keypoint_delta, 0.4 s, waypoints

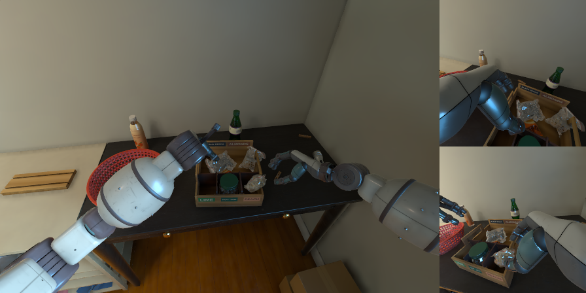R 221 600 515, -69 72 5, -7 -14 99, 50, tips 21 23 153, 30 93 155, 6 93 155. L -54 532 572, 43 82 38, 66 0 -75, 92, tips 22 -2 153, 30 -114 154, 6 -114 154. Base. Head 8 42. Camera 1533, 0 67 74, 100 0 0

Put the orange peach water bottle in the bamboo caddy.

R458498517533520487505515472t500500500m500500500 L360505535517471560487473528t500501500i500500500m500500500 B500500500
